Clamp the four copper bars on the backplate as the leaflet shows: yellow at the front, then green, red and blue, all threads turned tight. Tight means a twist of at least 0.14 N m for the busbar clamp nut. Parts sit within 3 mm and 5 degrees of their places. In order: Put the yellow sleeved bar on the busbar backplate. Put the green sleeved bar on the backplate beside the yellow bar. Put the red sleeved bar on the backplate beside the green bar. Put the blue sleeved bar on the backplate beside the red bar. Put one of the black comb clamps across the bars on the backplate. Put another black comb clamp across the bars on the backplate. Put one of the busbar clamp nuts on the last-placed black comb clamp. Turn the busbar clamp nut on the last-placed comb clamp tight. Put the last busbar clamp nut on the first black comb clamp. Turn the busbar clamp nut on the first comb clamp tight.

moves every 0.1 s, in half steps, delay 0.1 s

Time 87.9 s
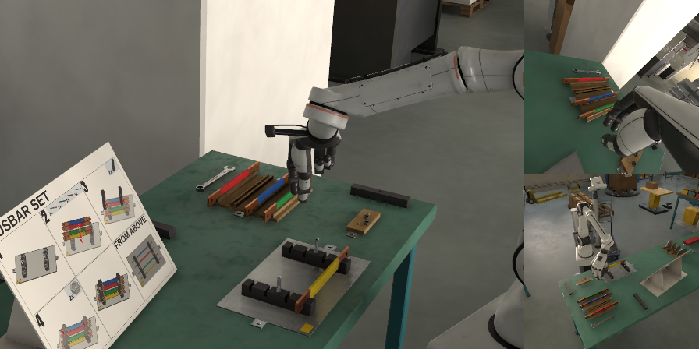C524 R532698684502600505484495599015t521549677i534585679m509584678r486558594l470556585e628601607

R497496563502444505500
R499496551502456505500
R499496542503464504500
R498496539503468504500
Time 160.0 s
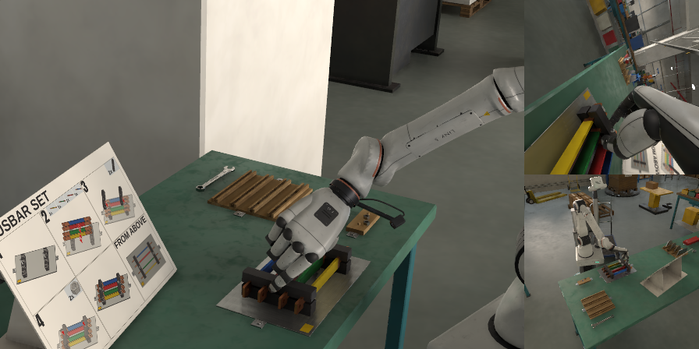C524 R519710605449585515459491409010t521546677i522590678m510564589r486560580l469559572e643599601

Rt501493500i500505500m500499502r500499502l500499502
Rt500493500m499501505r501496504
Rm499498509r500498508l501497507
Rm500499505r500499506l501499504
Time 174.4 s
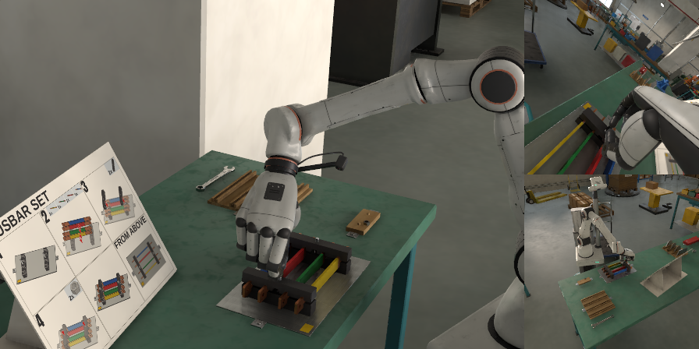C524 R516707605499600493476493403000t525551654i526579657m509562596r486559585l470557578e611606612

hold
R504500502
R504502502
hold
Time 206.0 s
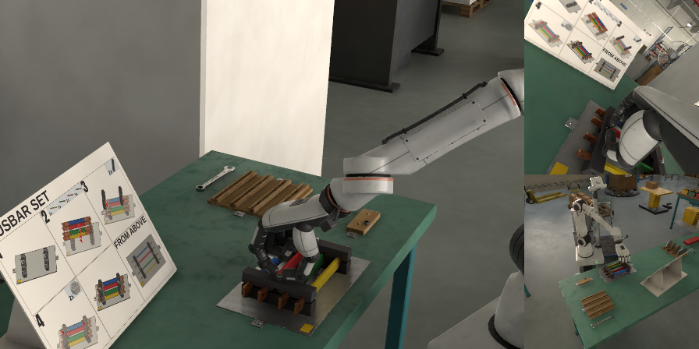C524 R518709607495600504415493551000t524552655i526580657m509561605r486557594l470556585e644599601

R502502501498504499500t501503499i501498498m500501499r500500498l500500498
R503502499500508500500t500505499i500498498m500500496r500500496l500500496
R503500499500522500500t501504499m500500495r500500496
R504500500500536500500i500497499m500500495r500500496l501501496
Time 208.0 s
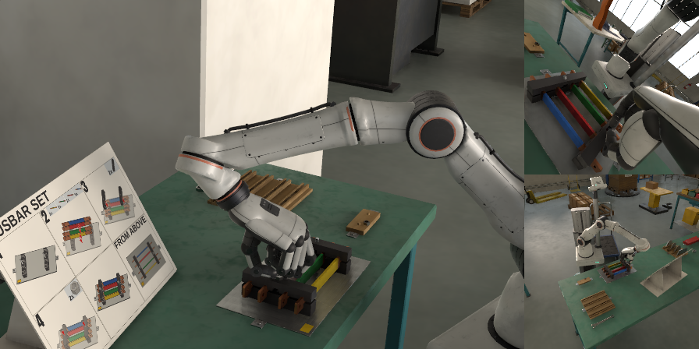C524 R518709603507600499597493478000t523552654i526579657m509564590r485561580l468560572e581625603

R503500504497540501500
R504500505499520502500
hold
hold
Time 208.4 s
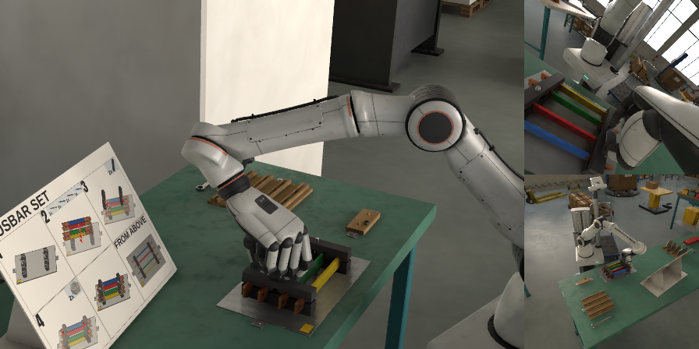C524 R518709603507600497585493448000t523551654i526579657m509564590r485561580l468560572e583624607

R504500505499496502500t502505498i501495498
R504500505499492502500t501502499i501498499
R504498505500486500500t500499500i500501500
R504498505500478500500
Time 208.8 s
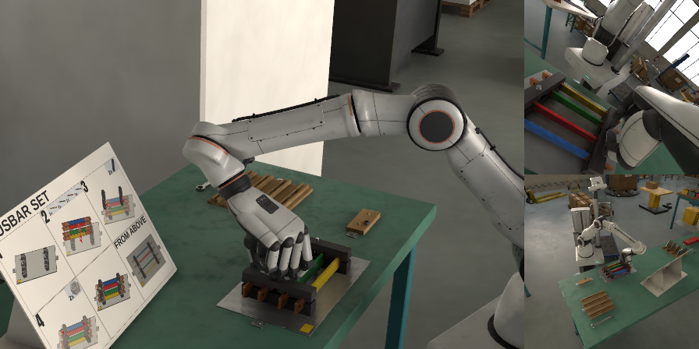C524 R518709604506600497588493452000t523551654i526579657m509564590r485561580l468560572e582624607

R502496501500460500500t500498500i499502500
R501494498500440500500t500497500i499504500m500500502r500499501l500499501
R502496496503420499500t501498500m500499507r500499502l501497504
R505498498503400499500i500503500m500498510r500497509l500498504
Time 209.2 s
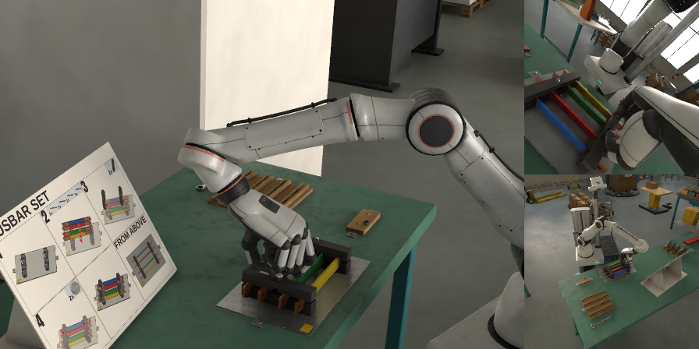C524 R518708604506600498599493487003t523549654i525583657m509564591r485560580l468559573e582624601

R505498498503390499500i500501500m500499510r500499507l501498507
R507496499503384499500m500500507r500499504l501499504
R507496499504388500500r500500503
R506496501504390500500m500500503r500500503l501500502
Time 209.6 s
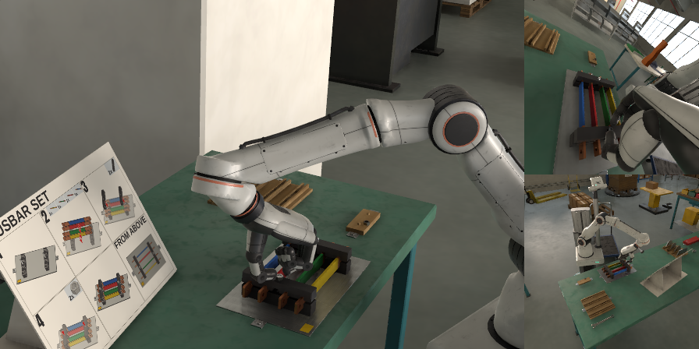C524 R519709605505600503575494565004t524548654i525585657m509562602r486558588l469556580e594615592

R505496503502392501500m499500503r500500503l501500502
R505496503502394501500r500500503l501500502
R504496502501398503500m500500501r500500503l500500503
R504496502501402503500
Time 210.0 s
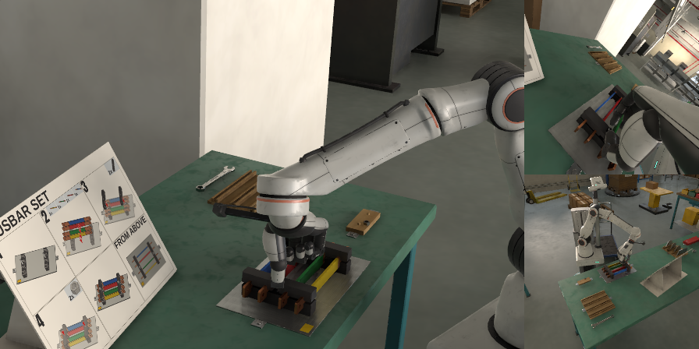C524 R519709606502600506503494600004t524548654i525585657m509562605r486558592l470556582e617604594

R503496504501406503500r500499502
R503496504501410503500l501499501
R503496504498416504500
R501498503498426504500
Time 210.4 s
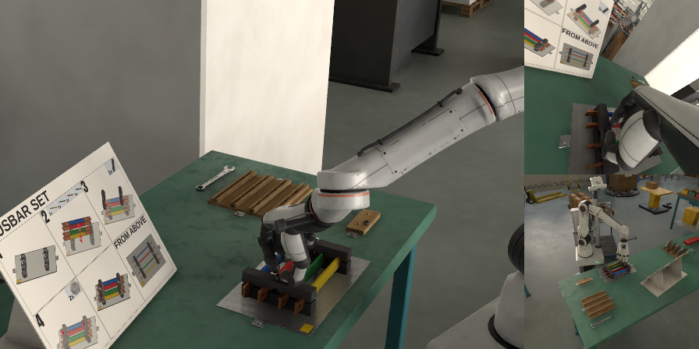C524 R519709607498600506437494578003t524548654i525585657m509562605r486557594l470556585e638600600

R499498502498442504500
R499498502500468504500
hold
hold
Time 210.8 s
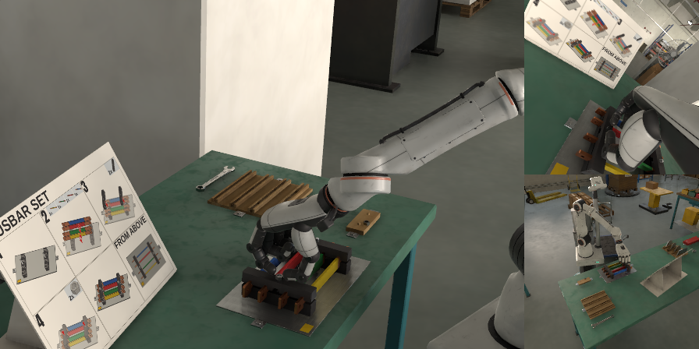C524 R518709607496600504414494551003t524548654i525585657m509562605r486557594l470555585e643599601

R502500501t500502501i500497500
R502502501498500499500t500505501i500495500
Ri500495500
Rt501500500i501494500
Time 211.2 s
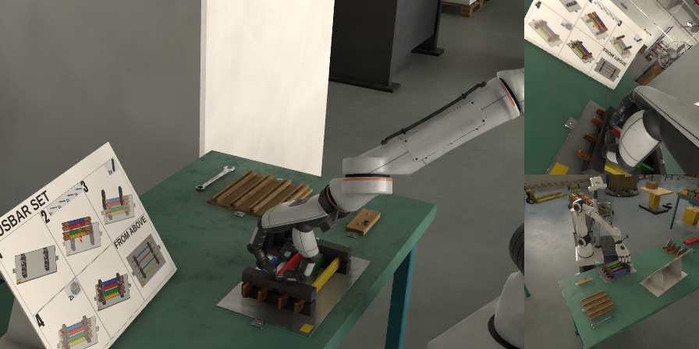C524 R518710607496600503414494551000t524551655i526582657m509562605r486557594l470555585e644599601

Ri501494499
R501500503500502500500t500501499i500498499r500500499
R502502501500504500500t500504498i500498498m500500498r500500497l500501498
R504500500500508500500t500505498i500498498m500500496r500500496l501500496
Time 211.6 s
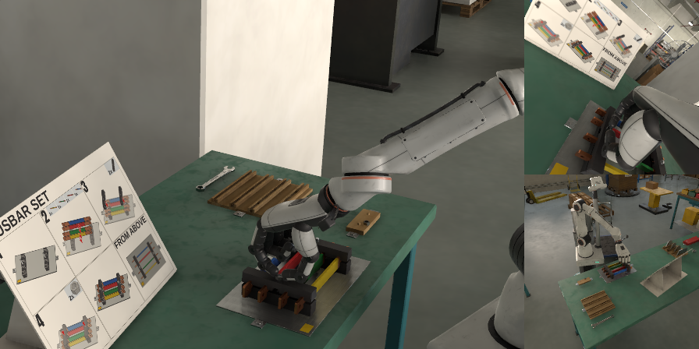C524 R518709607496600503415494552000t524550655i526579657m509562605r486557594l470555585e643599601

R504500500500522500500t501505498i501497498m500500495r500500496l501501496
R504500500500538500500m500500495r500500496l501501496
R504502497500556500500i501496498m500500495r500501496l500501497
R504502497500574500500t500505499m500500496r500501496l500501497
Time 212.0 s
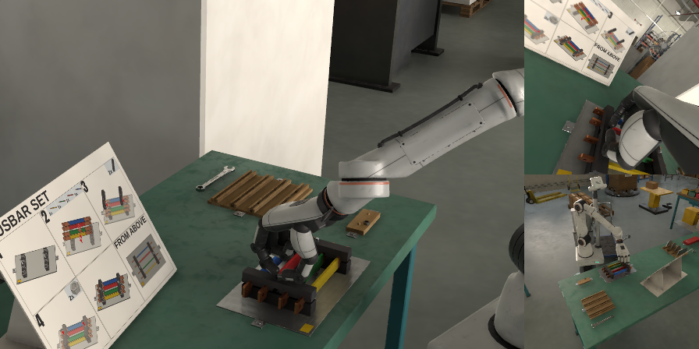C524 R519709607496600504425494566000t524552654i526579657m509562600r486557589l470556580e641599601

R502502496500586500500t500505498i500495498m500500496r500501496l500501497
R500502496501592498500t501506498i501494498m500500496r500501496l500501497
R500502496501596498500
R499502497499602497500t501506497i501494497m500501496r500501497l500501497
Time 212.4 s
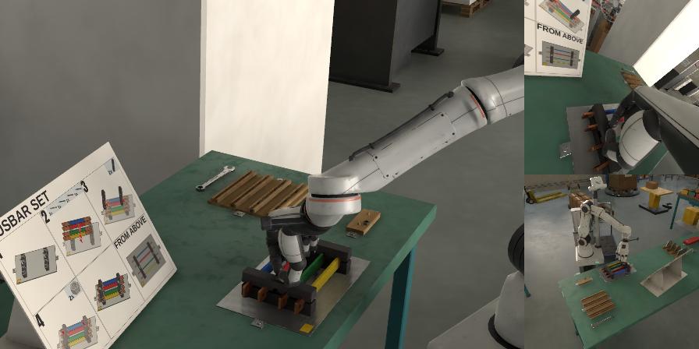C524 R519709606498600506478493597000t524552655i526579657m509562594r486558584l469558576e623602595

R496502498499606497500
R496502500499606497500m500501497r499501497l500501498
R496502500499610497500
R495502502498614499500m500501499r499502498
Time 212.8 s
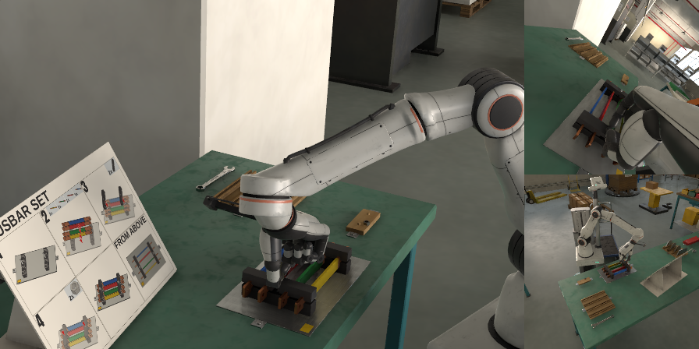C524 R519709605504600506563493578000t523552655i526579657m509563590r486559581l469559573e594615592

R495502502498614499500
R495502504497614501500
R497502505497606501500
R499502506496588500500
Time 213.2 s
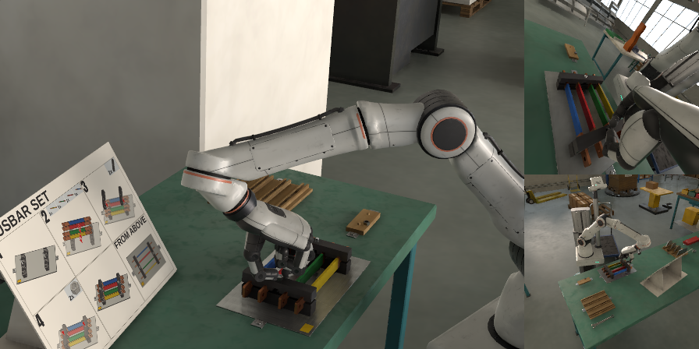C524 R518709604507600502600493502000t523552654i526579657m509564589r485560580l469559573e581625600

R501502507496572500500
R504502506497558501500
R504502505499540502500
R504500505498518504500
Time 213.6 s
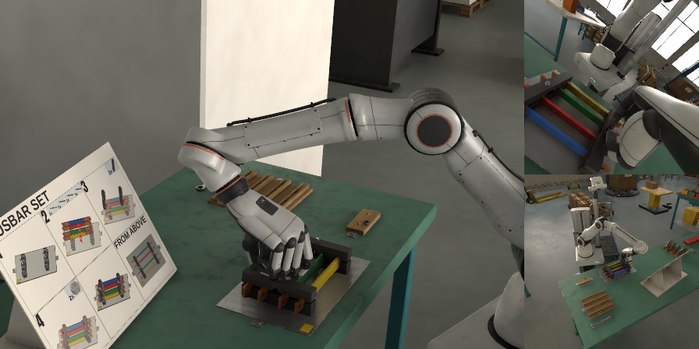C524 R518709604508600498589492456000t523552654i526579657m509564589r485560580l469559573e582625606

hold
hold
R504500505498498499500t503505499i501495498
R504500505500494500500t501502499i500498499
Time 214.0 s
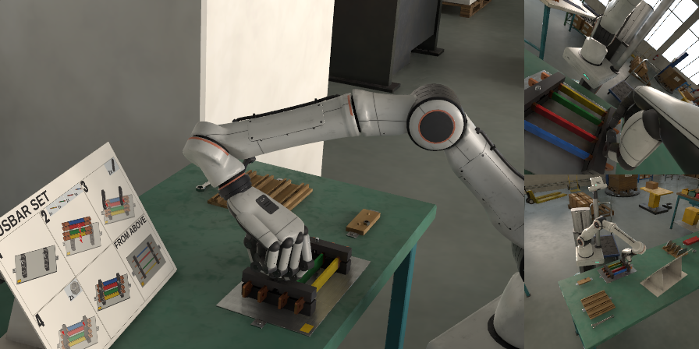C524 R518709604506600497586493449000t523552654i526579657m509564589r485560580l469559573e583623607

R504500505500486500500t500499500i500501500
R504498505500478500500
R502496501500460500500t500498500i500502500
R501494498500440500500t500497500i500503500
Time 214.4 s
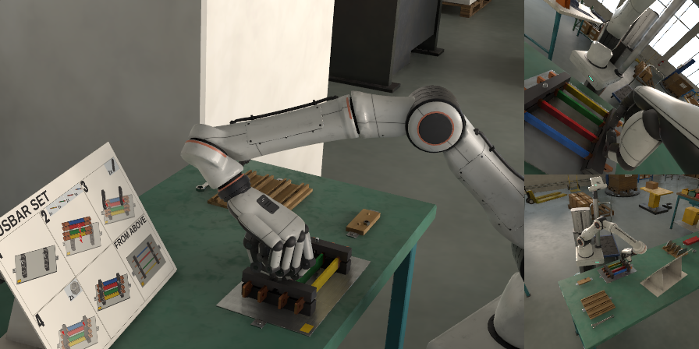C524 R518709604507600497590492458000t523551654i526580657m509564589r485560580l469559573e582624606

R502496496502418501500i499504500m500499505r500499502l501498503
R505498498502400501500t501499500m500499508r500499505l501497504
R505498498503390499500m499499508r501496507l501497508
R507496499503386499500t501501500r500498508
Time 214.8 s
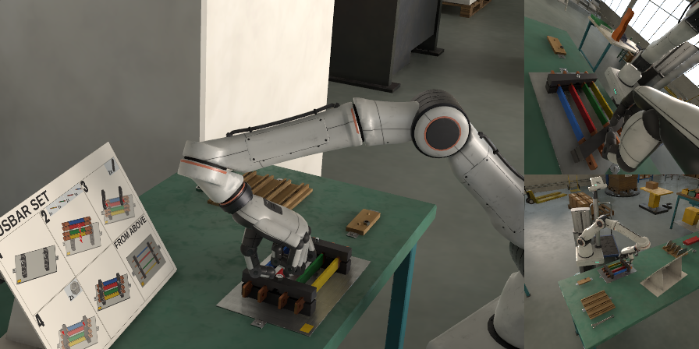C524 R518709605506600500596494527004t523548654i525584657m509563595r485559583l469557576e586621596

R507496499504384500500t501501500m500500503r500500506l501499505
R506496501504384500500m500500503r500501505
R505496503502388501500m500500503r500500503l501500503
R505496503502392501500m500500503r500500503
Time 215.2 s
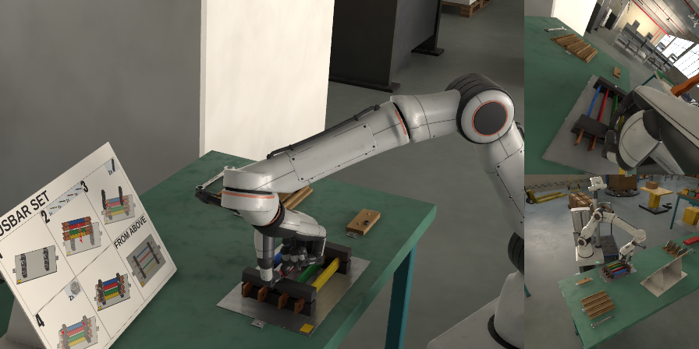C524 R519709605504600505551493586003t524549654i525585657m509562599r486558591l469555582e599612591

R504496502501398503500m500500503r500500502
R504496502501402503500m500500503
R503496504501406503500m500500503
R503496504501410503500m500500503
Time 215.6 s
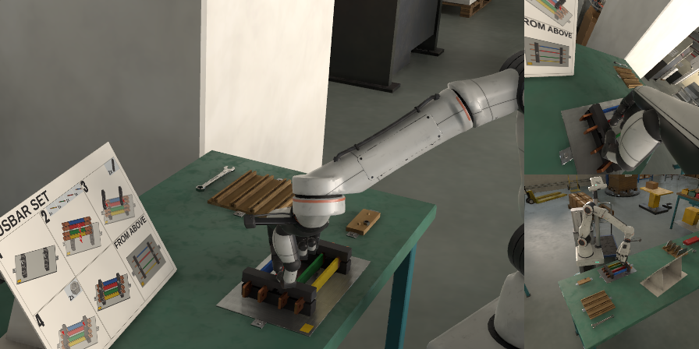C524 R519709606500600506465494594003t524549654i525585657m509562603r486558594l470555584e628601597

R501496503498416504500
R501498503498430504500
R500498504500444504500
R501498503498470504500
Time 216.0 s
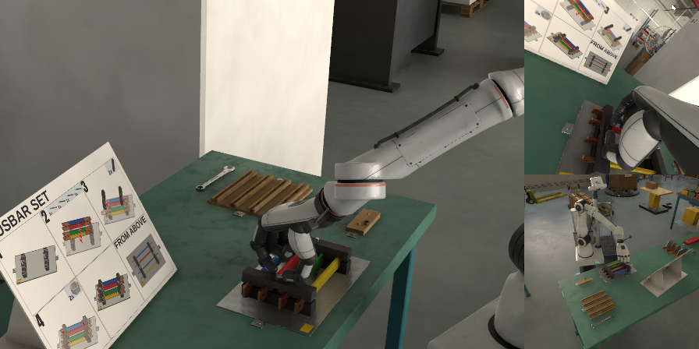C524 R519709607497600505422495562003t524549654i525585657m509562605r486558594l470555584e641599601

hold
hold
Ri500499499
R502500501t500505500i501494499
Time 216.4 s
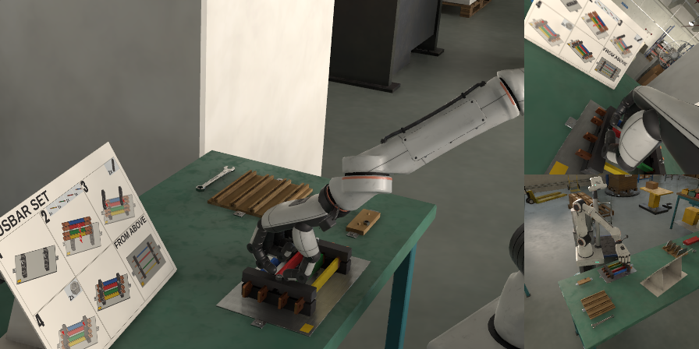C524 R518709607495600503414494551003t524549654i525585657m509562605r486558594l470555584e644599601

R502502501
hold
Rt500499500i500495500
Rt501500499i500499499
R502502501500502500500t501503498i501497498m500500497r500500497l500500498
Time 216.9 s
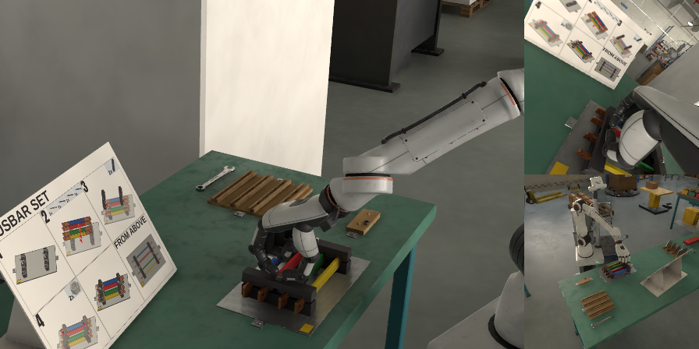C524 R519709607495600503414494551000t524552655i526580657m509562605r486558594l470555584e644599601

R502502501500504500500m500499495r500500496l501500496
R502500501500508500500r500500496
R503500499500522500500t500504499i500497499m500500495r500500496l501501496
R503500499500536500500i500496499m500500496r500500496l500501497
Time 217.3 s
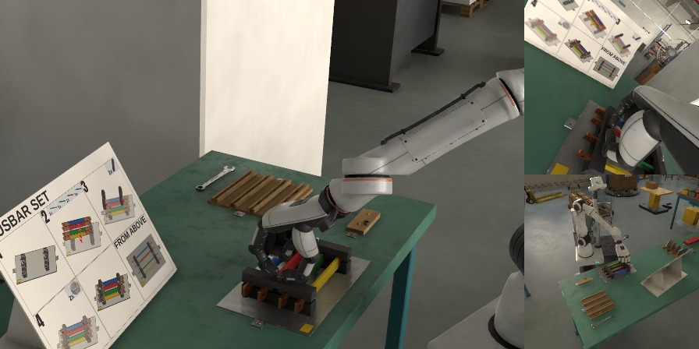C524 R519710607495600504418494556000t524552654i527579656m509561601r486557589l470556581e642599601

R504500497500556500500t501505498m500500496r500501496l500501497
R504502497500576500500t501506498i501495498m500500496r500501496l500501497
R502502496501588498500i501494497m500500496r500501496l501501497
R502502496501592498500m500500496r499501496l501501497
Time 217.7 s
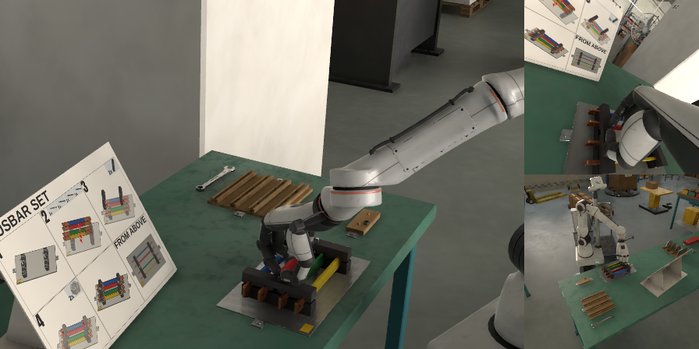C524 R519709607496600505446493584000t524552654i526579657m509561596r486558585l470557577e634600599

R499502497499596497500t501506497m500501496r499501497l500501497
R497502496499602497500
R496502498499604497500m500502498r500502498l500501498
R496502500499606497500
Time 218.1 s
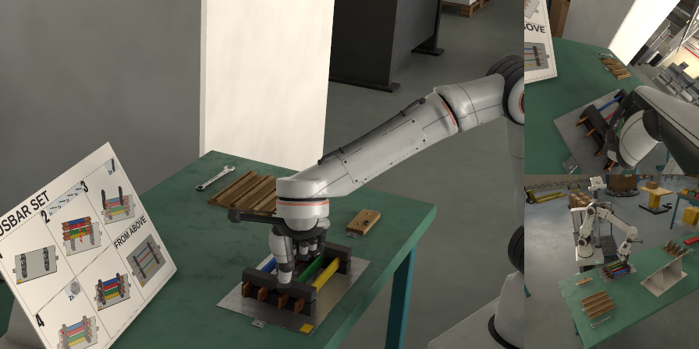C524 R520709605501600507526493596000t524552655i526579657m509562591r486559581l469558573e605609591

R496502500498610499500
R495502502498614499500
R495502504498614499500
R495502504497614501500
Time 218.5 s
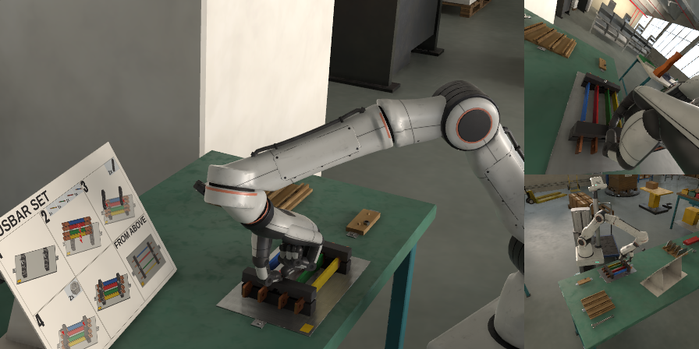C524 R519709604505600505585493553000t523552655i526579657m509563590r486560580l469559572e589618593

R496502507496606500500
R499502506496588500500
R501502507497572501500
R504500506497558501500
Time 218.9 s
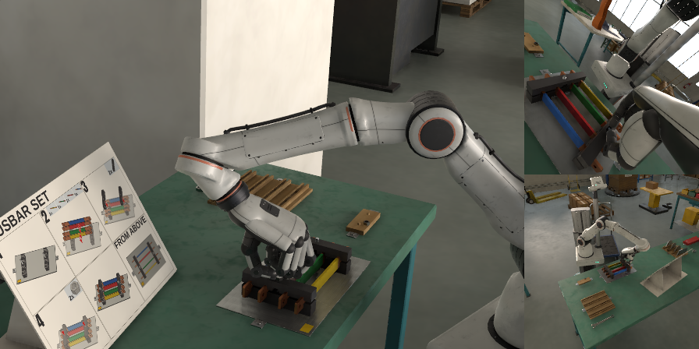C524 R518709603507600500597493477000t523552654i526579657m509563590r486560580l469559572e581625603

R504500506497540501500
R504500505496518503500
R504500505498506504500
hold
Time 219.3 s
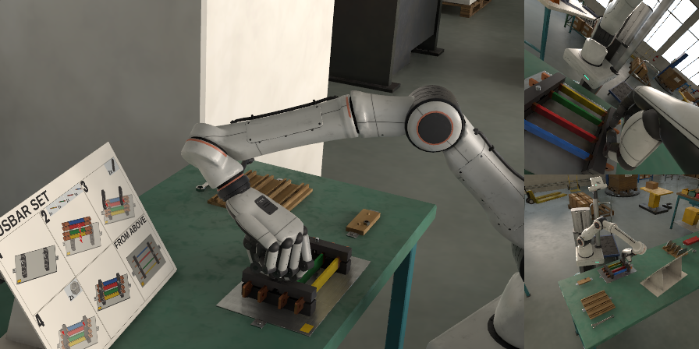C524 R518709604507600497586492449000t522552654i526579656m509563590r486560580l469559572e582624607

hold
R504500505500496500500t502504499i501497499
R504500505500492500500t500501500i500499500
R504498505500486500500t500499500i500501500
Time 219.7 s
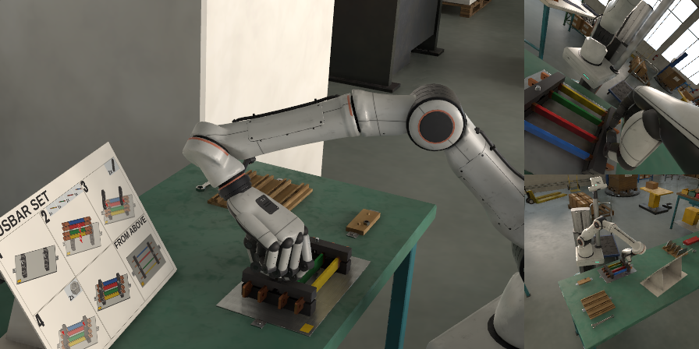C524 R518709604507600497586493450000t522551654i526579657m509563590r486560580l469559572e582624607

R504498505499478502500t500498500i500502500
R502496501500460500500t500497500i500503500
R501494498500440500500i499504500m500499503r500499502l500499502
R502496496500418500500t501499500m500499508l500498505
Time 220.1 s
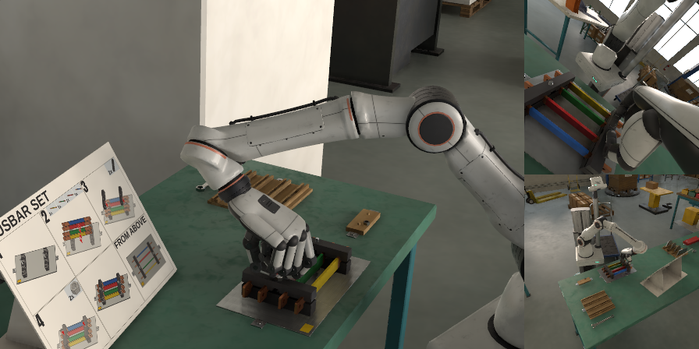C524 R518709605507600498594493467001t522550654i526581657m509563590r486560580l469559572e582624605

R505498498503400499500t502500500m500499508r500498509
R505498498504390500500i500501500m499500509r500498506l501498507
R507498499503384499500m499500507r500499504l501499505
R507496499503384499500m500499505r500500503l500500504
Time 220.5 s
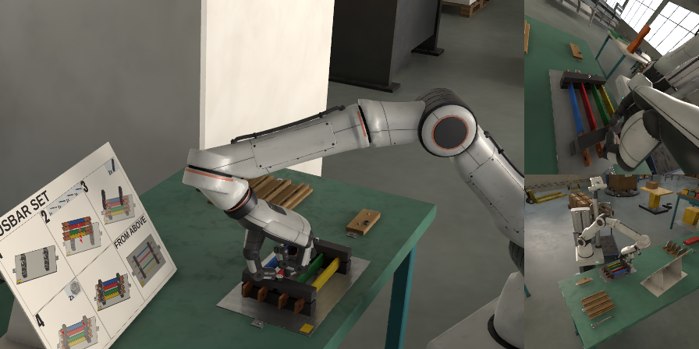C524 R518709605506600502593494537003t524549654i525584657m509562599r486558587l469557578e586621595

R506494501504386500500m500500503r500500503l501500502
R504494502504390502500m500500502l501500502
R504496502502396501500m500501502r500500503l501500502
R505496503502398501500r500500503l500500502
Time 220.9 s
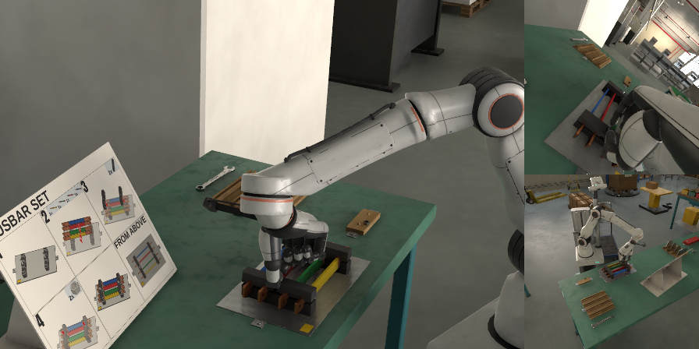C524 R519709606503600506531493595003t524549654i525585657m509561604r486558590l470556582e605608591

R504496505501400503500l500499502
R503496504498406504500r500499502
R501498503499412502500
R501498503501418503500
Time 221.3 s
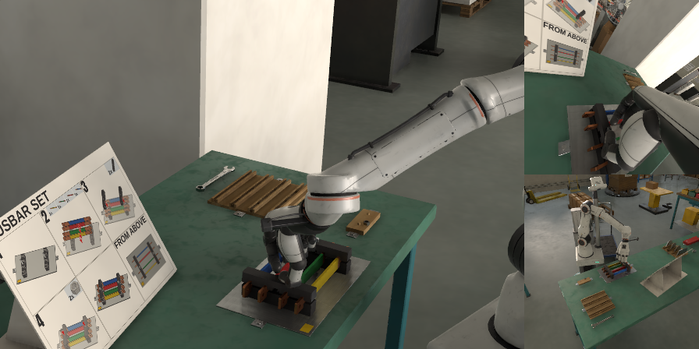C524 R519709607499600506457494590003t524549654i525585657m509562605r486557593l470555585e629601597

R501498503498428504500
R501498503498444504500
R500496504498470504500
R501496503498492504500
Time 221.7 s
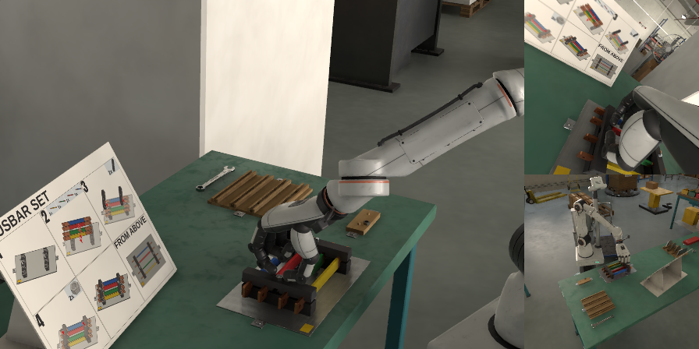C524 R519710607497600505416495554003t524549654i525585657m509562605r486557594l470555585e643599601

hold
hold
R502500501t500503500i500496500
R502502501t500505500i500494500
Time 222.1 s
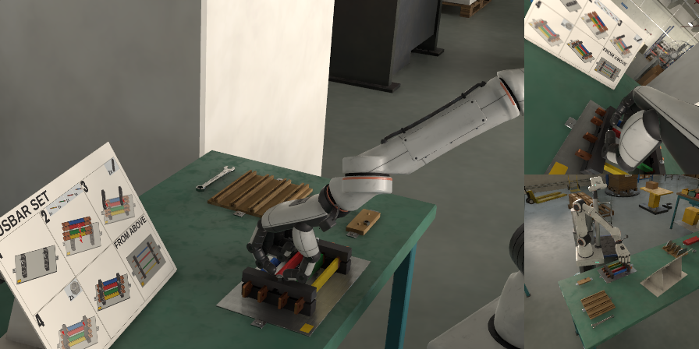C524 R518709607495600504414494551003t524549654i525585657m509562605r486557594l470555585e644599601

R502502501
Rt501499500i501494499
Ri501494499
R502502501500502500500t501500499i501498498r500500499l501500499
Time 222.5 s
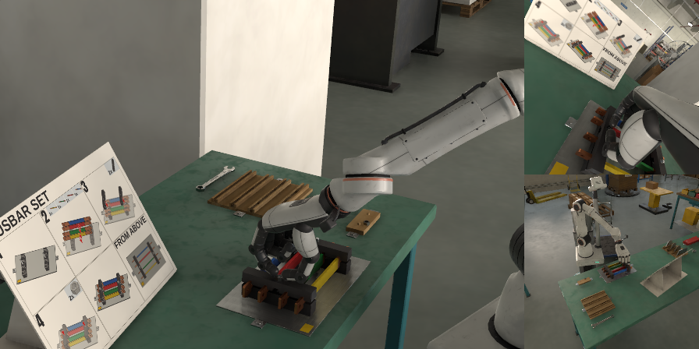C524 R519710607495600504414494551000t524552655i526580657m509562605r486557594l470555585e644599601

R503502499500504500500t500504499i500497498m500500497r500501497l501501497
R503500499500508500500i500498498m500499495r500500496l501501496
R504500500500520500500t500504499i500497499r500500496l501500496
R504500500500538500500m500500495r500500496l500500496
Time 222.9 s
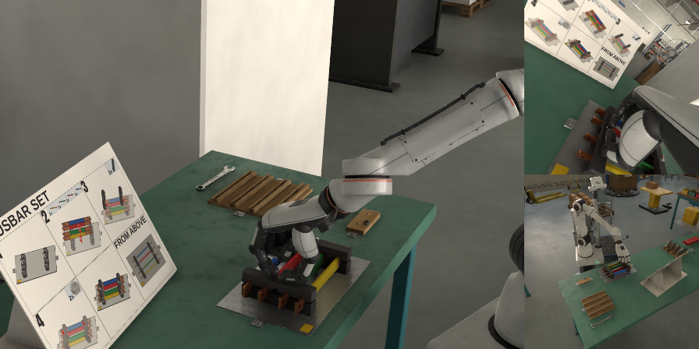C524 R518710607495600504416494554000t524551654i526579656m509562603r486557591l470556582e643599601

R504502497500558500500m500500496r499501496
R504502497500574500500t501504498i501496498m500500496r499501497l500501497
R502502496501586498500i501495498m500500496r500501497l500501497
R502502496499592497500t501506498i501494498m500501496r500501496
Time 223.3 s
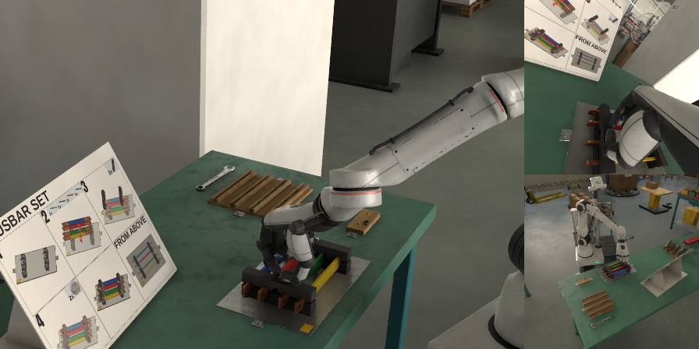C524 R519709607496600506452493588000t524552655i526579657m509561597r486558586l470557578e629601597

R500502496499598497500t501506497m500501496l501501497
R497502496499602497500m500501497r500501497
R497502496499604497500t501507497m500501497r500501497l500501498
R496502498499606497500
